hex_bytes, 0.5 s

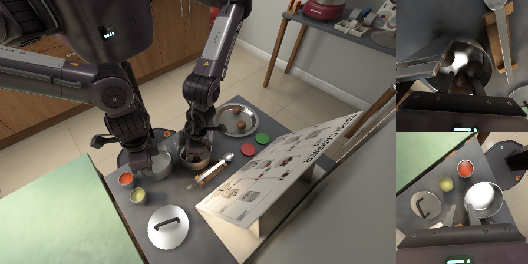R -158 501 268, 0 100 0, -20 0 98, 26. L -53 587 359, -24 97 -4, 11 -1 -99, 39. Camera 612, -2 78 62, 100 3 0

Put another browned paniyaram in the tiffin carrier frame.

800800800800800800C3077D7ED50B82185D8A7A4C
